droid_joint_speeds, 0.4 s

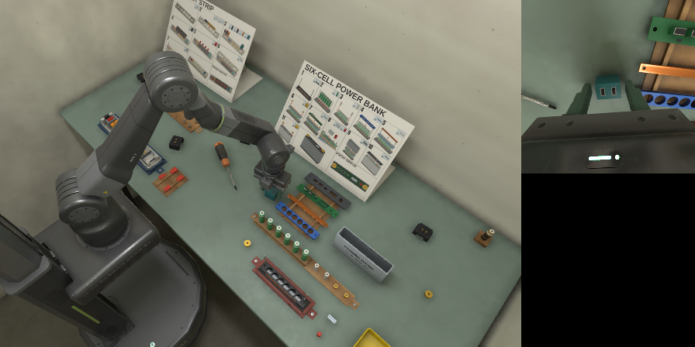R joints 24 51 82 0 46 -36, 521 -277 851, 0 0 -100, 20 -98 0, 54. Torso joints 471. Base. Camera 31 -693 1944, 39 38 -84, 70 -72 1

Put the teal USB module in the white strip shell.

[0.00, 0.00, 0.00, 0.00, 0.00, 0.00, 0.75, 0.000, 0.000, 0.000, 0.000]
